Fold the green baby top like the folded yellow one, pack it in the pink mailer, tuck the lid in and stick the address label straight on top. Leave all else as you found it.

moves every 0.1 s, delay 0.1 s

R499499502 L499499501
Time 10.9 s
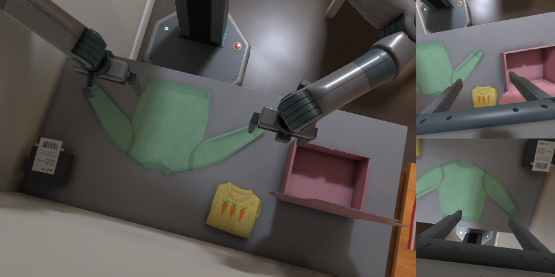C579 R431747335500600500403500525128e383617368 L546744299500600500597500475128e614684350

hold
R498499502 L498499502 B500501500
R497499502 L497499503 B500502500
R495499502 L495499503 B500504500
R494499503 L494499503 B500505500
R493500503 L493499503 B500506500
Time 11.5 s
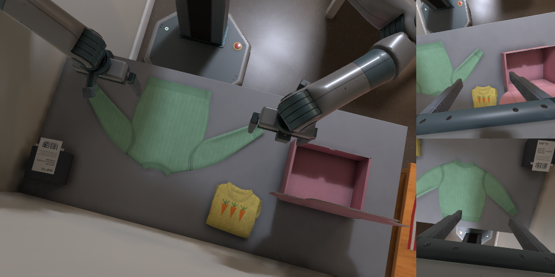C579 R431747335500600500403500525128e383617368 L546744299500600500597500475128e614684349

R492500503 L492499503 B500507500
R490500504 L490498504 B500509500
R488499504 L488498504 B500510500
R487499504 L487498505 B500510500
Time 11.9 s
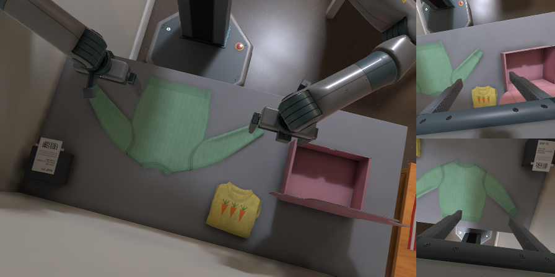C579 R431747335500600500403500525128e383617368 L546744299500600500597500475128e616684347

R486499505 L486499505 B500511500
R484499506 L485499505 B500512500
R484499506 L484499505 B500513499
R484499506 L483499505 B500514499
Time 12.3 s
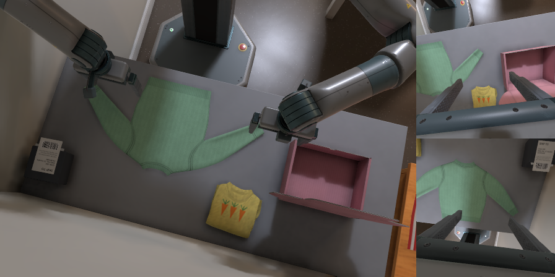C579 R431747335500600500403500525128e384617369 L546744299500600500597500475128e618685344

R483500506e487500507 L482499506 B500515500
R481500506e488500507 L481499506 B500516500
R481499506 L481499507 B500516500
R480499506 L480499507 B500517500
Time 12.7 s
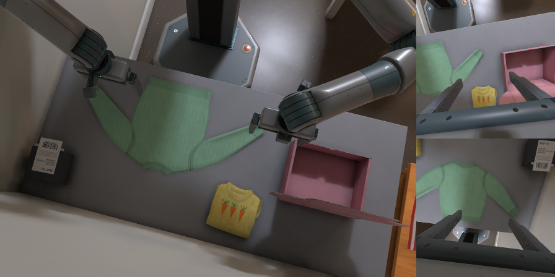C579 R431747335500600500403500525128e386616370 L547744299500600500597500475128e621686340

R479499507 L479498507 B500517500
R478500507 L478498507 B500517499
R478499507e479507511 L478499507 B500518499
R478499507e477509512 L478499507 B500518500
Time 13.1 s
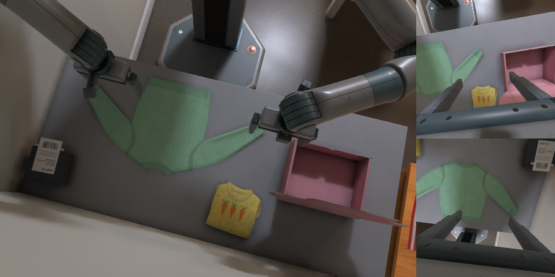C579 R431747335500600500403500525128e387616372 L546744299500600500597500475128e623687334

R478499507e476510513 L478499507 B500518500
R479500507e477510513 L479499507 B500518500
R478500507e477510513 L478498507 B500519500
R478500507e478510513 L478499507 B500518500
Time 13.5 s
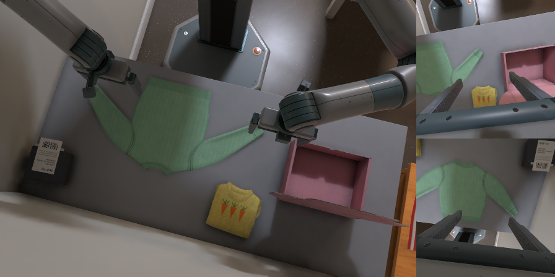C579 R431747335500600500403500525128e386619375 L546744299500600500597500475128e625688329

R479499507e479509514 L478499507 B500518500
R479499507e480509514 L479499507 B500517500
R479499507e481509514 L479498507 B500517499
R480499506e481509514 L480499506 B500517499
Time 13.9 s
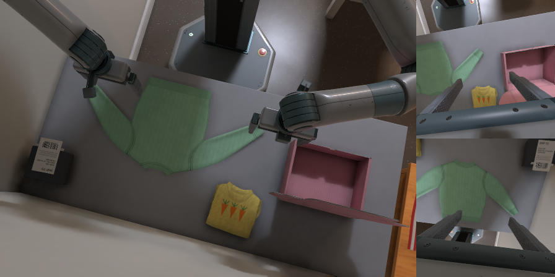C579 R431747335500600500403500525128e386621379 L546744299500600500597500475128e626689323

R480499507e482509514 L480499506 B500517500
R482499506e484509513 L481500506 B500516500
R483499506e485509513 L483499506 B500515500
R483500506 L483499506 B500514500
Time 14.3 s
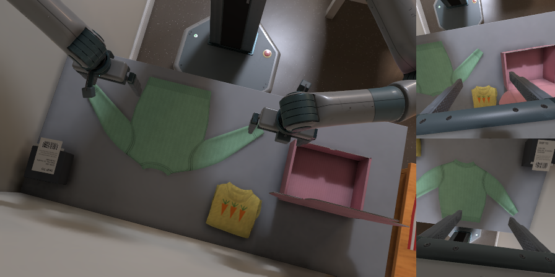C579 R431747335500600500403500525128e386624382 L546744299500600500597500475128e627690319

R483500506 L484499506 B500513500
R485499505 L485499506 B500512500
R486499505e489507510 L486499505 B500512499
R487499505e489508509 L487499504 B500511500
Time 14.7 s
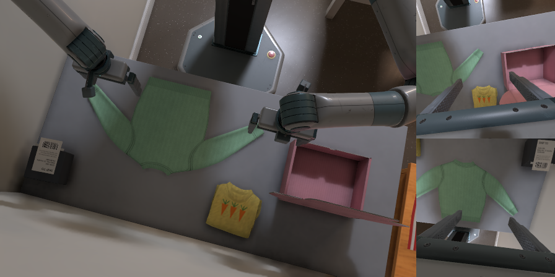C579 R430747336500600500403500525128e387626386 L546744299500600500597500475128e628691315

R488500504e490508508 L488499504 B500510500
R490499504e492506507 L490499504 B500508500
R491499503 L491499504 B500507499
R492499503 L492499503 B500506500
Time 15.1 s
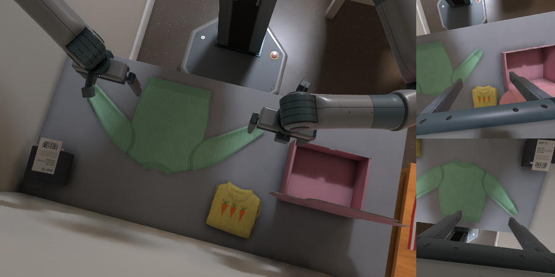C579 R430747336500600500403500526128e387628388 L545744299500600500597500475128e628691312

R493499503 L493499503 B500506500
L495499502 B500504500
R497499502 L497499502 B500503500
hold
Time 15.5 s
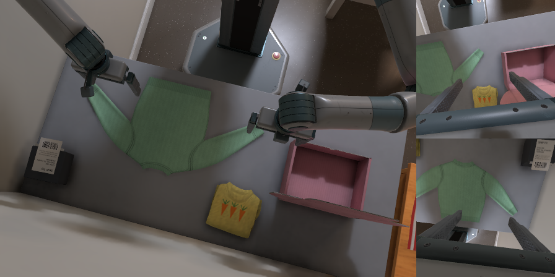C579 R430747336500600500403500526128e388628390 L545744299500600500597500474128e628691311

hold
hold
hold
hold
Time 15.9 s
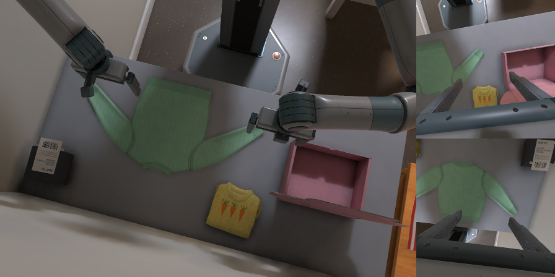C579 R430747336500600500403500526128e388629390 L545744299500600500597500474128e628691311

hold
R518504498500500500490e502512487 L495510501500500500491
R534509496500500500481e505521476 L489521501500500500482
R548514494e507531467 L484530500
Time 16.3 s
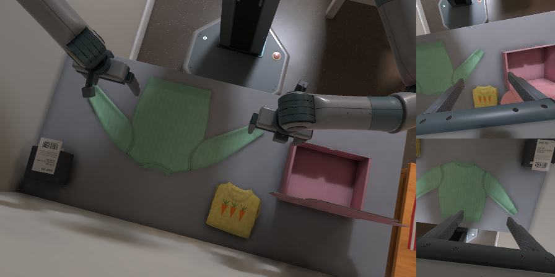C579 R432748335500600500403500526109e388629390 L544745299500600500597500474110e628691311

R550517494500500500490e509535465 L483533499500500500492
R550518496e509539466 L483532500
R549520499499499500491e508544468 L482532501499500500491
R546521501e509546470 L482531501
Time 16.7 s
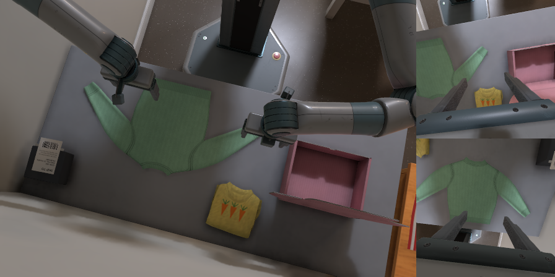C579 R448754333500600501403499526090e391639379 L538756298500600501597500474093e622697310

R544523502499500500490e514542469 L482532501499500500491
R541524503e518532470 L482532500
R541526504500500499490e523525469 L483532500500500501491
R540528506 L483533500
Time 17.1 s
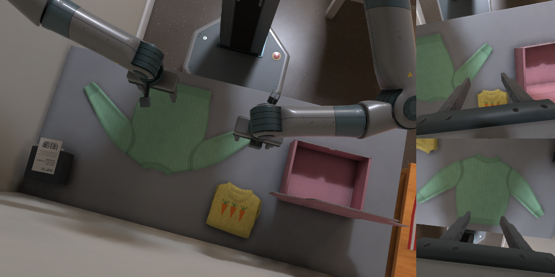C579 R463761334499600500403499525070e395653368 L532767298501600500597499475075e616703310

R540530509500500499491 L483532500500500501491
R539532511 L482532501
R538535514499500500490 L482532501499500500492
R536537515 L482532501
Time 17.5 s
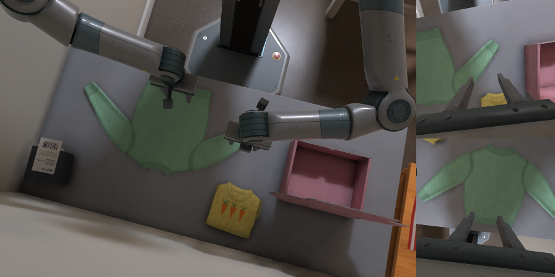C579 R476772336500600500403500525051e404661358 L526778298500600501597500474058e611709311

R535539517499500500490e530536477 L482532501499500500491e487512503
R535541519e530538480 L482532500e480517505
R534542521500500499491 L482531500500500500491
R533545524 L482532500
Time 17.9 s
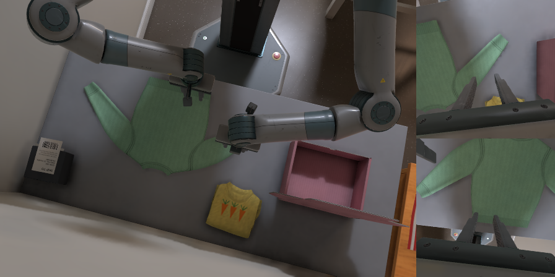C579 R488785342499600500403499525032e414673350 L520789298500600500597500475040e605714312

R529543524 L483530500
R520531518 L488522501
R511516510
hold
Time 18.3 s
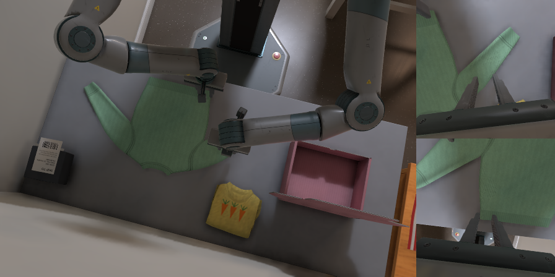C579 R497799348500600500403500525032e423688346 L515799298501600501597500475040e598720314

hold
hold
hold
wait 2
R500498501 L500498501
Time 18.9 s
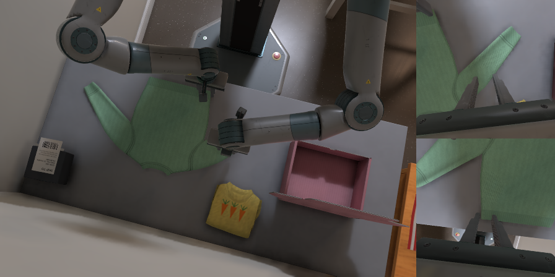C579 R497799349500600500403500525032e424689346 L515799298500600500597500475040e597720314

hold
hold
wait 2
Re494512506
Re487526514
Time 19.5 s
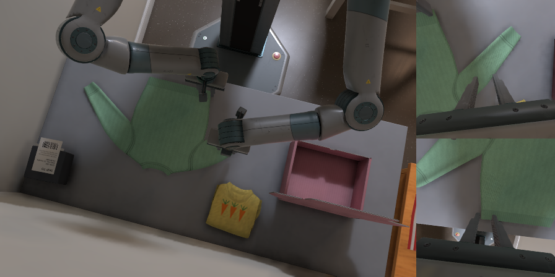C579 R497799349500600500403500525032e424689346 L515799298500600500597500475040e597720314

Re481538521
Re482544525
Re484546527 L500499502
Re487545527
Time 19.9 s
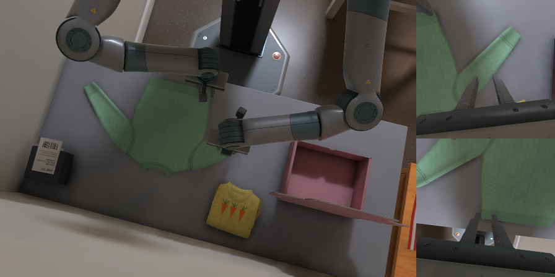C579 R497799349500600500403500525032e419699352 L515799298500600500597500475040e597720314

Re490546528
Re493544528
Re497545529
Re500543529
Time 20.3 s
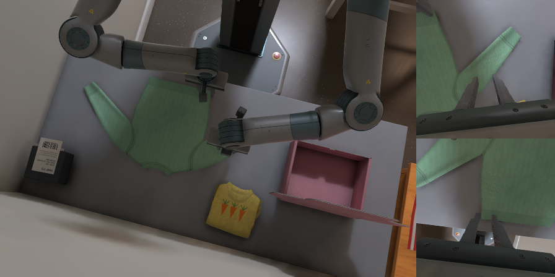C579 R497799349500600500403500525032e415714361 L515799298500600500597500475040e598721314

Re503543529
Re506542529
Re508541529
Re511540530
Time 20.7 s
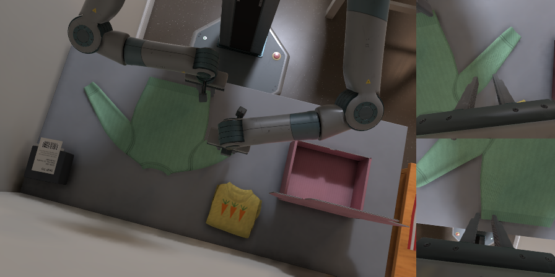C579 R497799349500600500403500525032e415729371 L515799298500600500597500475040e598721314

Re514539529
Re513532525
hold
hold
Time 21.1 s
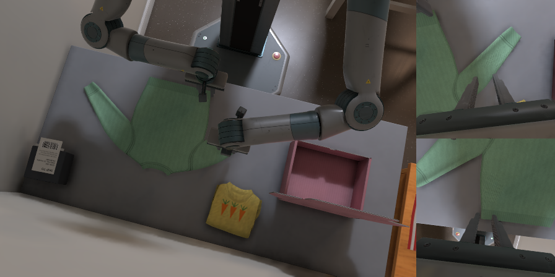C579 R497799349500600500403500525032e419742380 L515799298500600500597500475040e597720314

hold
hold
R500507501 L500506502
R501514502 L501513503
R501519502 L501519504
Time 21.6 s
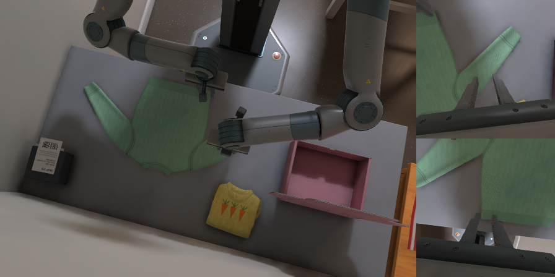C579 R497799349500600500403500525032e420744382 L515799298500600500597500475040e597721314

R501518502 L501518504
R501515502 L501516504
R501512502 L501512502
R500510501 L501510501
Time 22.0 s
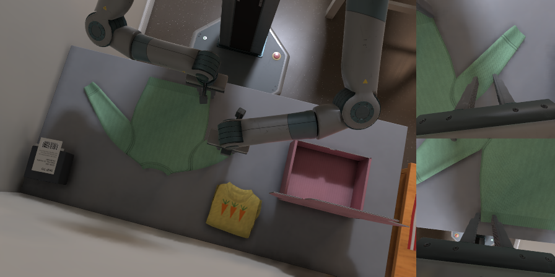C579 R497805349500600500403500525032e421746384 L515805299500600500597500475040e597723316

R501508501 L501507501
R500505501 L501505501
R500503501 L500503501
hold
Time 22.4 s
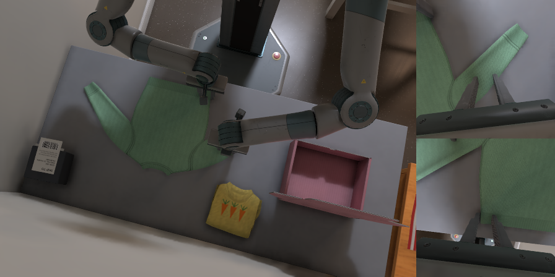C579 R497809349500600500403500525032e421747385 L515809299500600500597500475040e597725316

hold
R500501501500500500496 L499501501500499500495
R499501501500500500492 L498501502500499500490
R498501501 L497500502
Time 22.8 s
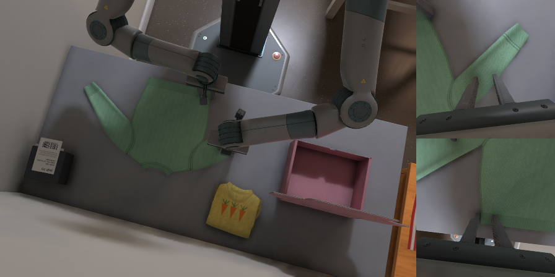C579 R497809349500600500403500525024e421747385 L515809299500600500597500475040e596725317

R497501501500500500496 L497500502500500500490
R497501502 L497500502
R497501502500500500496 L497500502500500500490
R497501502 L497500502
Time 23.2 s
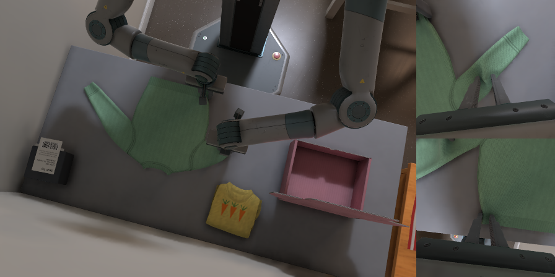C579 R497809349500600500403500525016e420747386 L514809299500600500597500475020e596725317

R497501502500500500496 L497500502500500500495
R497501502 L496500502
R497501502500500500497 L496500502500500500495
L496500502
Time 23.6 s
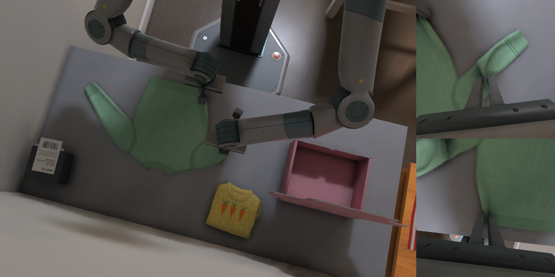C579 R496809350500600500403500525008e420746386 L513809300500600500597500475010e595725317

R497501502500500500497 L497500502500500500497
L497501502
R497501502 L497500502500500500495
R497501502 L497500502
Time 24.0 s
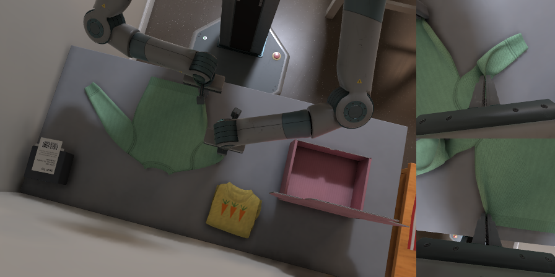C579 R495809350500600500403500525004e419746387 L512809300500600500597500475003e594725317

R497501502 L497500502
hold
R498501501
L499500501
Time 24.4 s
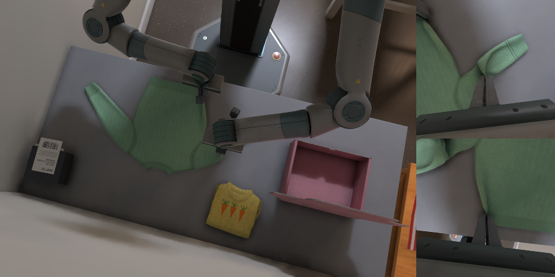C579 R494809350500600500403500525004e418746387 L511809300500600500597500475003e593725317

hold
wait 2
L499491501
R500500501 L498482502
L495475502
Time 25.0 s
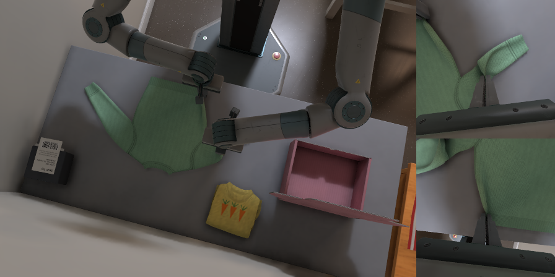C579 R494809350500600500403500525004e418746387 L511808300500600500597500475003e592725316

L493473503
L489473503
L487474504
L484476506
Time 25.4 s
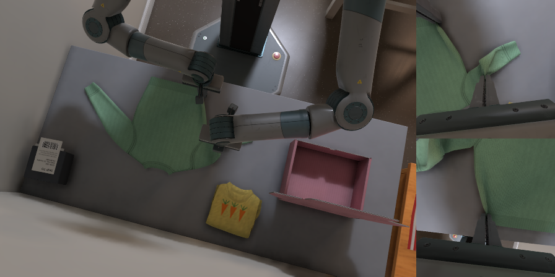C579 R494809350500600500403500525004e418746387 L508799301500600500597500475003e592722314

L482478506e483494497
R500500501499500497500 L479480507e480495498
R499499501498500493500 L477481507e478496499
R498499501497500490500 L475482508
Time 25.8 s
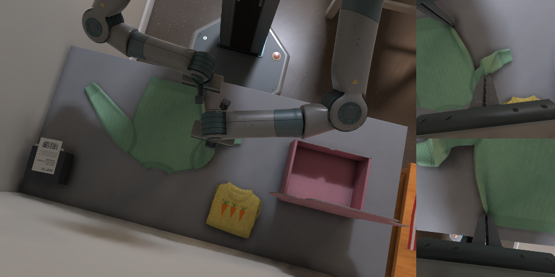C579 R494809350501600500403501525004e418746387 L502792302500600500597500475003e587719313

R498499501497500490500 L473484508
R499499502497500490500 L472487509
R499498502497500490500 L470489508
R500498502497500489500 L470492509
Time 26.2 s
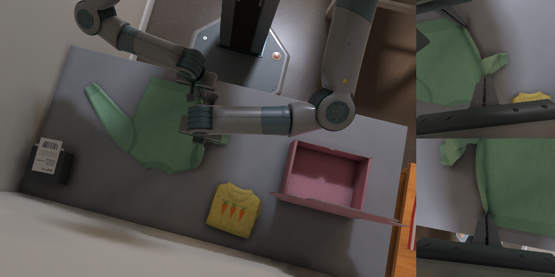C579 R493808350513599497404513525003e412745393 L493787305500600500597500475003e578717313

R499498501497500489500 L469493509
R500498501497500489500 L469496509
R499498501497499489500 L469498509
R499498501497500490500 L469501509499500501500
